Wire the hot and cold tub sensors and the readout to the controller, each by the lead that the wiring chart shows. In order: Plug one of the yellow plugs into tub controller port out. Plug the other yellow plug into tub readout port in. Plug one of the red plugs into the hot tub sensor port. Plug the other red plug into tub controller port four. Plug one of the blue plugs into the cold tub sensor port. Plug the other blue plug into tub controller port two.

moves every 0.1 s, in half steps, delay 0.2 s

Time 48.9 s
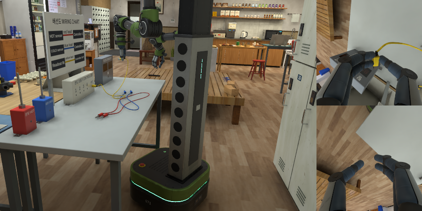C518 R502586764490599511425499434024t500479645i512520646m488520646e562511697 L441560692501586551505551414008t500529642i512504638m488504639e488511607

hold
hold
hold
L502502506503500501500
L496520517514502503500
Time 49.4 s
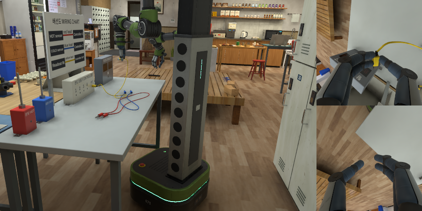C518 R501586763490599511425500434024t500479645i512520646m488520646e562511697 L440560691501586551506551414008t500529642i512504638m488504639e488511607

L491542530529504503500
L487560540539506505500
L486566548545506504500
L485568552546506506500
L484568555548506505500
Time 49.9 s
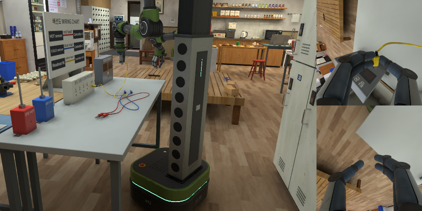C518 R501586763490599511425500434024t500479645i512520646m488520646e562511697 L439567698501576565502565424008t500529642i512504638m488504639e490511606

L484568555548506505500
L484570553548506505500
L481570552546506506500
L478570551546504506500
L473566549545504504500
